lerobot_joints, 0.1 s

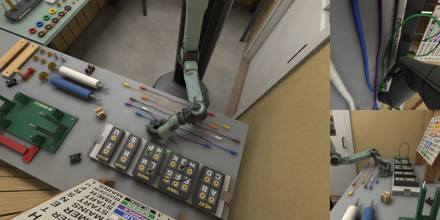R joints -34 7 93 -64 -84 5, 575 64 14, 7 -86 -50, 100 8 0, 12, tips 20 34 149, 21 78 150, 8 53 89, -14 49 79. Torso joints 606. Base. Camera 789 249 852, -36 -19 -91, -50 86 2
{"j1.pos": -34.1, "j2.pos": 7.4, "j3.pos": 93.1, "j4.pos": -64.4, "j5.pos": -83.9, "j6.pos": 4.7, "grip.pos": 10, "thumb_x.pos": 19.7, "thumb_y.pos": 34.2, "thumb_z.pos": 148.5, "index_x.pos": 20.7, "index_y.pos": 77.6, "index_z.pos": 150.4, "middle_x.pos": 8.2, "middle_y.pos": 52.6, "middle_z.pos": 89.2, "ring_x.pos": -13.8, "ring_y.pos": 48.8, "ring_z.pos": 79.3, "t1.pos": 605.6, "forward.pos": 0.0, "left.pos": 0.0, "turn_left.pos": 0.0}

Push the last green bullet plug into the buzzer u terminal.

{"j1.pos": -34.1, "j2.pos": 7.3, "j3.pos": 93.1, "j4.pos": -64.2, "j5.pos": -83.8, "j6.pos": 4.7, "grip.pos": 6, "thumb_x.pos": 19.6, "thumb_y.pos": 38.2, "thumb_z.pos": 148.5, "index_x.pos": 21.7, "index_y.pos": 72.1, "index_z.pos": 150.4, "middle_x.pos": 8.2, "middle_y.pos": 52.8, "middle_z.pos": 89.3, "ring_x.pos": -13.8, "ring_y.pos": 48.8, "ring_z.pos": 79.4, "t1.pos": 605.6, "forward.pos": 0.0, "left.pos": 0.0, "turn_left.pos": 0.0}
